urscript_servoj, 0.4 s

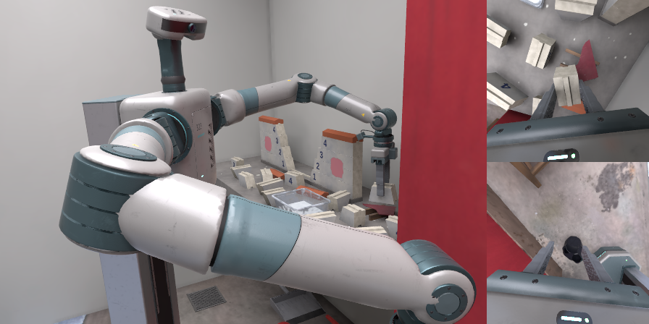R joints 108 73 -127 88 -84 71 113, 541 -608 99, 0 0 -100, -98 18 0, 67. L joints 103 46 -120 87 -82 69 12, 668 370 123, 3 3 -100, 43 90 4, 49. Torso joints 724. Base. Camera 427 -987 592, -19 95 -25, 98 18 -6
servoj([1.8840, 1.2779, -2.2079, 1.5366, -1.4699, 1.2386, 1.9674]) # right
rq_move(121) # right
servoj([1.7910, 0.8085, -2.0919, 1.5249, -1.4353, 1.2114, 0.2113]) # left
rq_move(157) # left
set_torso([0.724])
set_base([0.000, 0.000, 0.0000])

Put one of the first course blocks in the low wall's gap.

servoj([1.8831, 1.2765, -2.2080, 1.5354, -1.4699, 1.2379, 1.9677]) # right
servoj([1.8580, 0.8554, -2.1008, 1.8234, -1.4599, 1.2234, 0.7949]) # left
rq_move(176) # left
set_base([0.000, 0.000, -0.0001])
